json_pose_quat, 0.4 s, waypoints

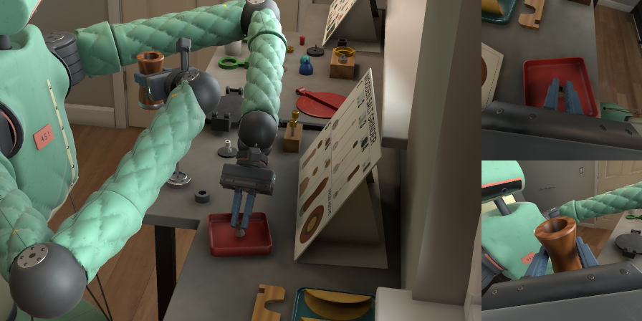R 418 -35 300, -68 71 -19, 72 70 0, 48. L 646 -172 41, -4 -71 -70, -100 6 0, 12. Camera 902 -1561 1020, -16 85 -50, 98 19 2
{"right": {"position": [0.418, -0.035, 0.300], "rotation": [0.584, -0.301, -0.711, -0.248], "gripper": 0.048}, "left": {"position": [0.646, -0.172, 0.041], "rotation": [0.280, 0.634, -0.670, 0.264], "gripper": 0.012}}

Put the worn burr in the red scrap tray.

{"right": {"rotation": [0.585, -0.300, -0.712, -0.248], "gripper": 0.038}, "left": {"position": [0.645, -0.172, 0.036], "gripper": 0.009}}
